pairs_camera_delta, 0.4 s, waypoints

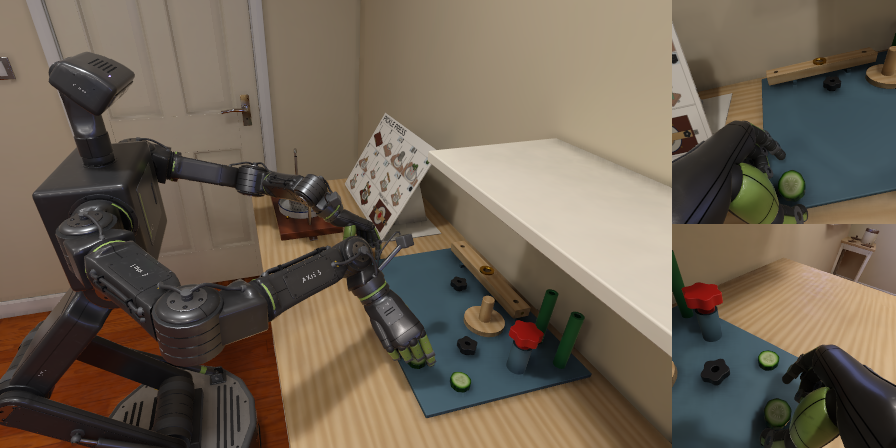R 157 235 763, 40 69 61, 40 46 -79, 38, tips 15 10 124, 15 83 125, 6 44 75, -10 41 66, -21 39 59. L 74 88 1028, 18 98 12, -91 21 -36, 38, tips 15 -10 125, 15 -83 126, 6 -44 74, -10 -40 66, -21 -39 60. Base. Camera 637, -1 -87 -50

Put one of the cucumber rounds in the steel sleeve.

R: position x=-2 y=+8 z=+3 grip=-3 thumb thumb_x=+0 thumb_y=+3 thumb_z=+0 index index_x=+0 index_y=-4 index_z=+0 middle middle_x=+0 middle_y=+0 middle_z=+0 ring ring_x=+0 ring_y=+0 ring_z=+0 little little_x=+0 little_y=+0 little_z=+0 | L: position x=+1 y=+11 z=+7 grip=-2 thumb thumb_x=+0 thumb_y=-3 thumb_z=+0 index index_x=+0 index_y=+3 index_z=+0 middle middle_x=+0 middle_y=+0 middle_z=+0 ring ring_x=+0 ring_y=+0 ring_z=+0 little little_x=+0 little_y=+0 little_z=+0 | base forward=+0 left=+0 turn_left=+0.0
